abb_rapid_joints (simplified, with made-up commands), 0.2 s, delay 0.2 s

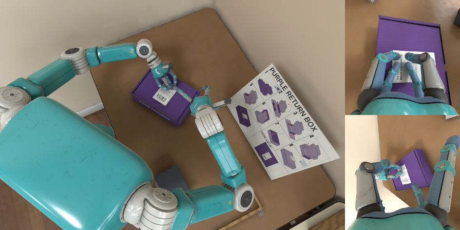R joints 35 46 -15 135 -126 88 52, 449 -187 246, 58 43 -69, -77 1 -64, 70, tips 0 -42 123, 94 0 111, 0 41 123, -93 0 111. L joints 59 23 -52 70 -84 65 -90, 495 -25 96, -13 -71 -70, -62 -49 62, 19, tips 0 16 123, 16 0 123, 0 -16 123, -16 0 124. Torso joints 414. Base. Camera 109 -288 1018, 27 18 -94, 54 -84 -1
T_ROB_R: MoveAbsJ [34.7,45.6,-15.3,134.7,-125.6,87.7,52.1], v10, fine, tool0;
T_ROB_R: g_MoveTo 69.6;
T_ROB_R: Set_thumb [0.0,-41.7,122.9];
T_ROB_R: Set_index [93.6,0.0,110.9];
T_ROB_R: Set_middle [0.0,41.4,123.1];
T_ROB_R: Set_ring [-93.2,0.0,111.3];
T_ROB_L: MoveAbsJ [59.4,22.8,-51.9,70.5,-84.3,65.5,-89.6], v10, fine, tool0;
T_ROB_L: g_MoveTo 18.7;
T_ROB_L: Set_thumb [0.0,16.1,123.0];
T_ROB_L: Set_index [15.6,0.0,123.1];
T_ROB_L: Set_middle [0.0,-16.0,123.3];
T_ROB_L: Set_ring [-15.7,0.0,123.5];
Set_torso [413.7];
Set_base [0.0,0.0,0.0];

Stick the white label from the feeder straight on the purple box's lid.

T_ROB_R: MoveAbsJ [34.9,45.5,-15.4,134.5,-125.6,87.8,52.1], v10, fine, tool0;
T_ROB_R: Set_thumb [0.0,-42.0,122.9];
T_ROB_R: Set_index [96.1,0.0,108.4];
T_ROB_R: Set_middle [0.0,41.7,123.1];
T_ROB_R: Set_ring [-96.5,0.0,108.1];
T_ROB_L: MoveAbsJ [64.0,22.5,-54.4,69.2,-85.4,70.2,-91.3], v100, fine, tool0;
T_ROB_L: g_MoveTo 74.8;
T_ROB_L: Set_thumb [0.0,28.8,123.0];
T_ROB_L: Set_index [28.3,0.0,123.1];
T_ROB_L: Set_middle [0.0,-58.9,122.1];
T_ROB_L: Set_ring [-28.5,0.0,123.5];
